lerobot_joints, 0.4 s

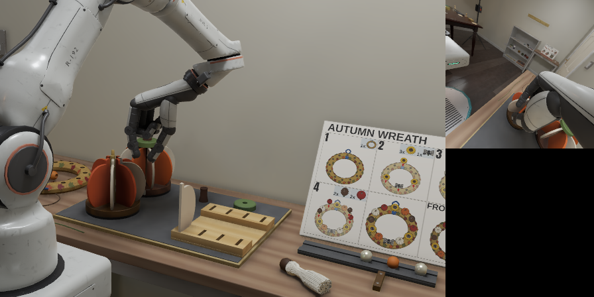R joints 5 33 87 -108 -109 95, 551 88 993, -19 9 -98, -29 95 14, 5, tips 21 47 177, 22 86 178, 9 62 106, -14 57 94, -30 55 85. Torso joints 527. Base. Camera -471 -625 1365, 86 43 -27, 46 -89 5
{"j1.pos": 5.2, "j2.pos": 32.5, "j3.pos": 86.8, "j4.pos": -107.6, "j5.pos": -109.0, "j6.pos": 95.3, "grip.pos": 4, "thumb_x.pos": 20.9, "thumb_y.pos": 47.4, "thumb_z.pos": 176.6, "index_x.pos": 22.3, "index_y.pos": 85.6, "index_z.pos": 177.8, "middle_x.pos": 9.2, "middle_y.pos": 62.1, "middle_z.pos": 105.6, "ring_x.pos": -14.1, "ring_y.pos": 57.3, "ring_z.pos": 94.1, "little_x.pos": -30.2, "little_y.pos": 55.2, "little_z.pos": 84.6, "t1.pos": 526.5, "forward.pos": 0.0, "left.pos": 0.0, "turn_left.pos": 0.0}

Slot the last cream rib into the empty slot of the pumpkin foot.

{"j1.pos": 8.0, "j2.pos": 39.6, "j3.pos": 77.7, "j4.pos": -104.7, "j5.pos": -118.0, "j6.pos": 108.8, "grip.pos": 4, "thumb_x.pos": 20.9, "thumb_y.pos": 47.5, "thumb_z.pos": 176.6, "index_x.pos": 22.2, "index_y.pos": 85.4, "index_z.pos": 177.7, "middle_x.pos": 9.1, "middle_y.pos": 62.2, "middle_z.pos": 104.9, "ring_x.pos": -14.2, "ring_y.pos": 57.4, "ring_z.pos": 94.1, "little_x.pos": -30.4, "little_y.pos": 55.1, "little_z.pos": 84.8, "t1.pos": 526.5, "forward.pos": -0.2, "left.pos": 0.0, "turn_left.pos": 0.0}
